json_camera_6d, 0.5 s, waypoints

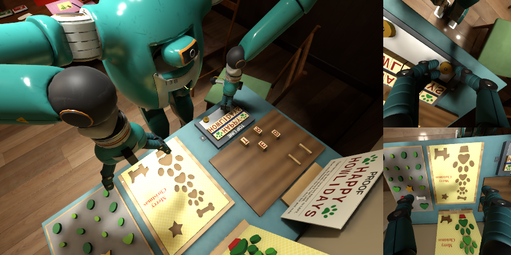R -123 87 421, 3 53 85, 78 -54 31, 126, tips 0 -75 146, 12 74 147, -12 74 147. L 155 -107 801, 2 53 85, 31 -81 50, 28, tips 0 23 145, 12 -24 147, -12 -21 146. Base. Camera 664, -3 -53 -85
{"right": {"position": [-0.123, 0.087, 0.421], "rotation": [-0.625, -0.653, 0.428, 0.780, -0.542, 0.313], "gripper": 0.126, "thumb": [0.000, -0.075, 0.146], "index": [0.012, 0.074, 0.147], "middle": [-0.012, 0.074, 0.147]}, "left": {"position": [0.155, -0.107, 0.801], "rotation": [-0.952, -0.252, 0.175, 0.307, -0.812, 0.497], "gripper": 0.028, "thumb": [0.000, 0.023, 0.145], "index": [0.012, -0.024, 0.147], "middle": [-0.012, -0.021, 0.146]}, "base": [0.000, 0.000, 0.000]}

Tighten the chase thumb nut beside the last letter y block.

{"right": {"position": [-0.123, 0.086, 0.421], "rotation": [-0.624, -0.653, 0.428, 0.781, -0.541, 0.312], "gripper": 0.126, "thumb": [0.000, -0.075, 0.146], "index": [0.012, 0.074, 0.147], "middle": [-0.012, 0.074, 0.147]}, "left": {"position": [0.149, -0.131, 0.747], "rotation": [-0.981, -0.151, 0.118, 0.190, -0.837, 0.513], "gripper": 0.059, "thumb": [0.000, 0.041, 0.145], "index": [0.012, -0.040, 0.146], "middle": [-0.012, -0.040, 0.146]}, "base": [0.000, 0.000, 0.000]}
